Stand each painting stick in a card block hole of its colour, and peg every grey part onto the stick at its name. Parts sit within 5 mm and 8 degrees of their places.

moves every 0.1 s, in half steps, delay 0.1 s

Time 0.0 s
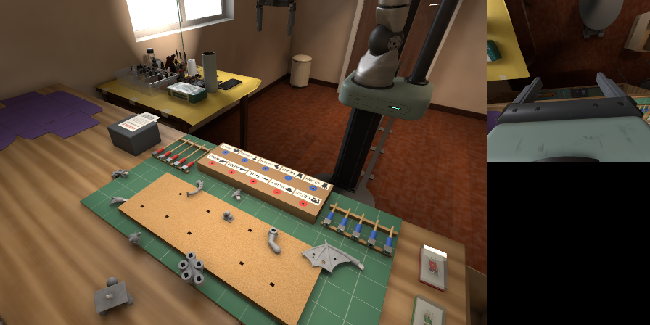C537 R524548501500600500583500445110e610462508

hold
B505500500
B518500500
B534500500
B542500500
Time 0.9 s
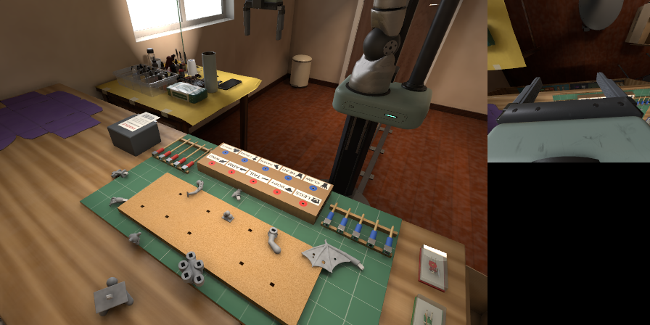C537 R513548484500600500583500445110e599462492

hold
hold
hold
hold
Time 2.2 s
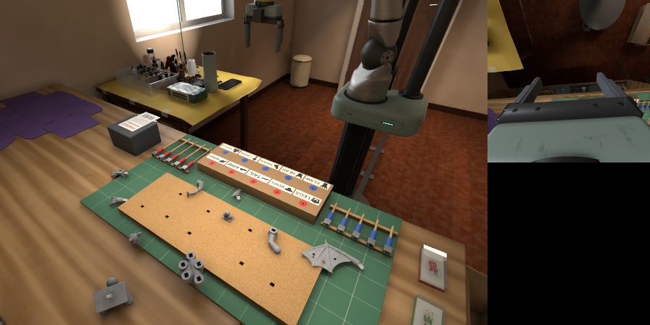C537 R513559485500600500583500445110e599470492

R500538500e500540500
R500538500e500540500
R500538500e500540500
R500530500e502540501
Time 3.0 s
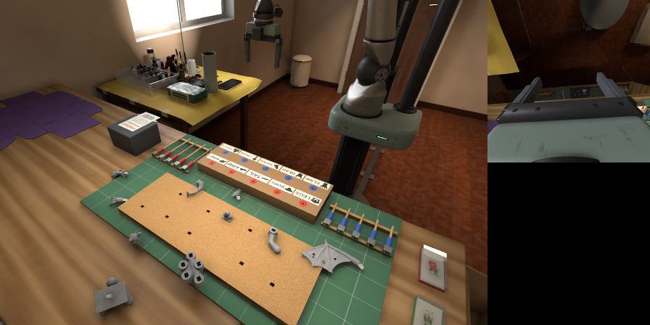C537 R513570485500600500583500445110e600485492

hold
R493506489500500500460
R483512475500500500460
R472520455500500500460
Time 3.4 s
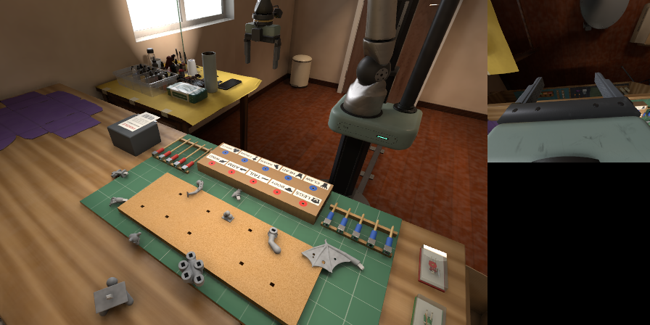C537 R512571483500600500583500445087e599485492

R461526438500500500460
R453532427500500500460
R450536424500500500467
R449536422
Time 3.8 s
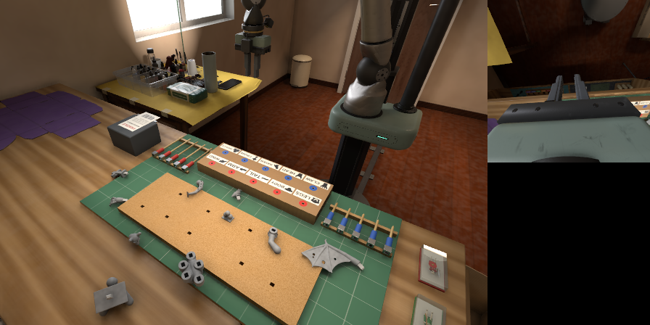C537 R503577470500600500583500445008e589488487

R451534420
R449534420
R449536422
R449536422
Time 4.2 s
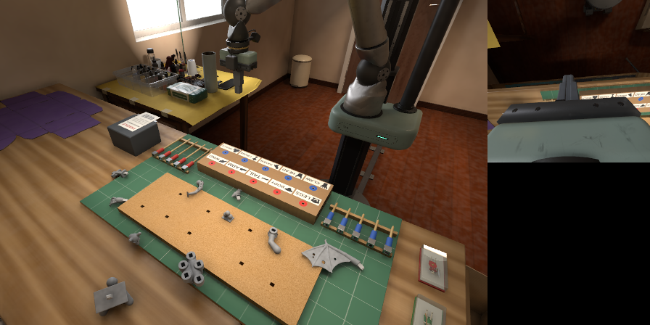C537 R492585452500600500583500445000e574495479

R449534422
R449534422
R451536420
R451536420
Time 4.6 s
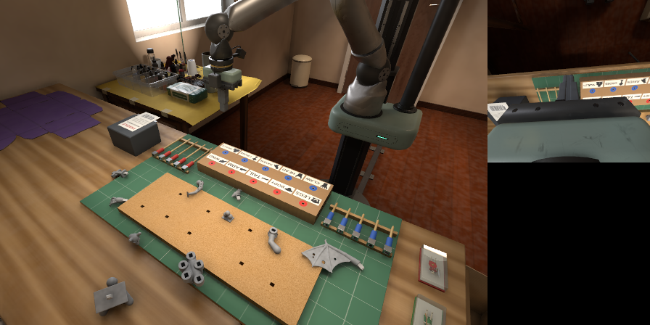C537 R481593435500600500583500445000e562506470

R449536422
R453538429
R459540436
R470540454
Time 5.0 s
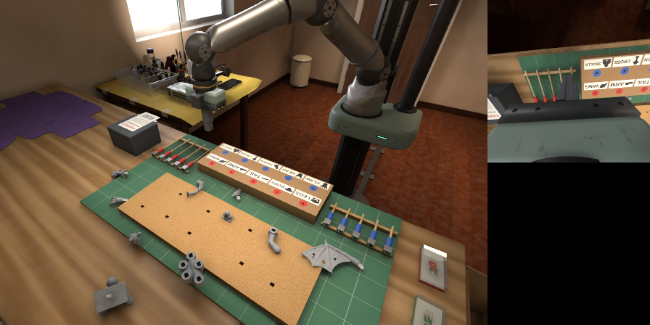C537 R470601419500600500583500445000e550522460

R481538472500502500500
R491528488
R497518497
R500508500
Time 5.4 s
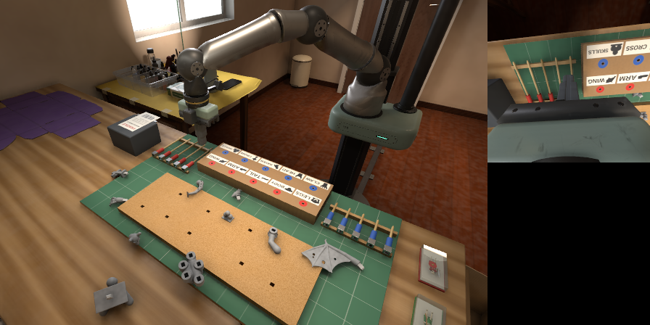C537 R466608413501600500583500444000e545534455

R500504500
hold
hold
R499504504
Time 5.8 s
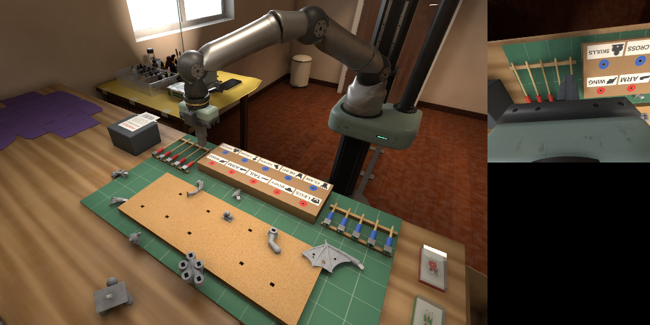C537 R466609413500600500583500444000e545534455

R496512509
R495524512
R497532511500498500500
R498536509
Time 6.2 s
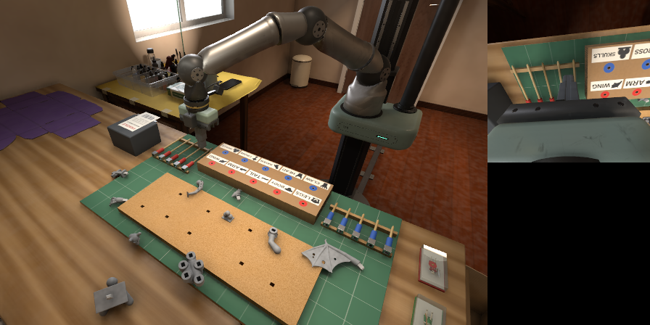C537 R466613415500600500583500444000e544535455

R499534504
R500526502
R502516501
R503506503
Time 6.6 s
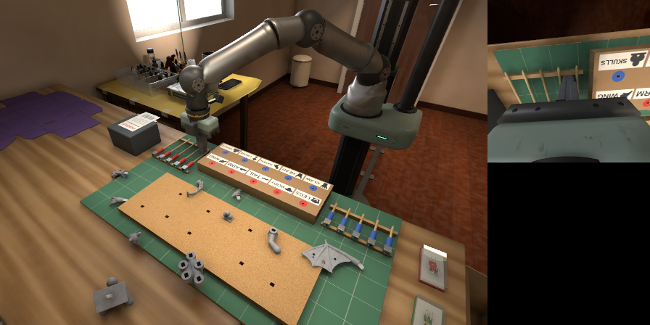C537 R466619416500600500583500445000e543536455

R503502505
R505500505
R506500507500500500500
R509500510
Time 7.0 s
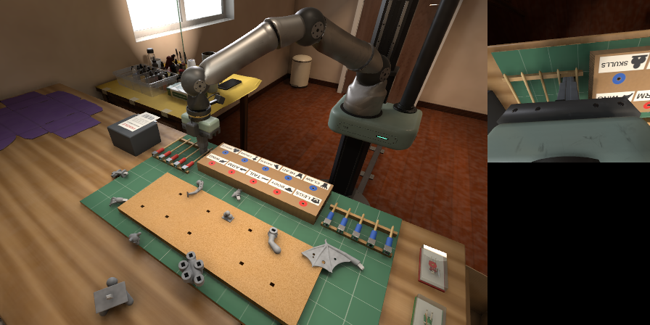C537 R466620416500600500584500445000e543535456

R510500514
R510500516
R511500518
R511502520
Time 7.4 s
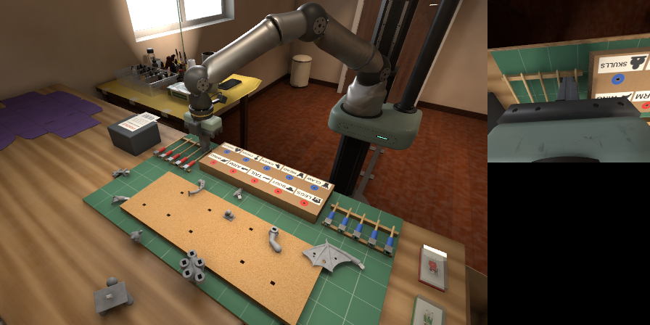C537 R468620417499600499584500445000e545532457

R512500522
R512502524
R512502522
R511502520
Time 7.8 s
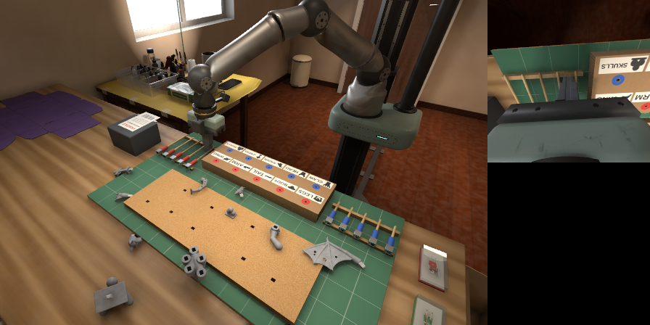C537 R470619420499600499584500445000e546529458

R512502522
R512502524
R512502522
R512500522
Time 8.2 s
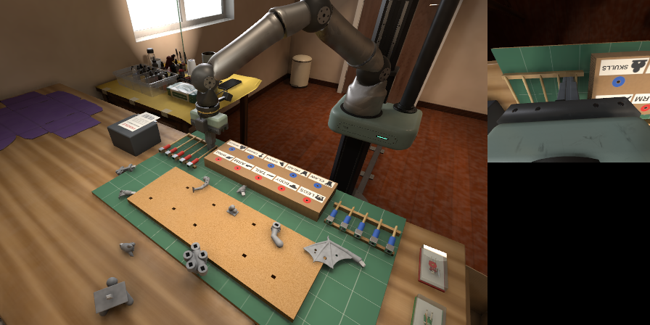C537 R471620422499600499584500445000e547527459

R512500522
R512500522
R511500520
R511500520
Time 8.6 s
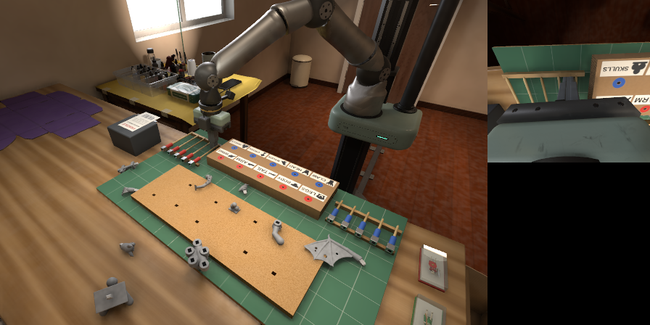C537 R473620425499600499583500445000e548524461

R511502520
R509502518
R505500513
R504494509
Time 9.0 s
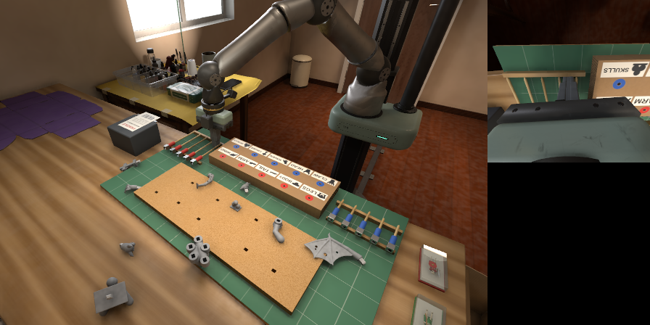C537 R475620427500600499583500445000e549522462

R501484506
R499470504
R499456502
R500450502
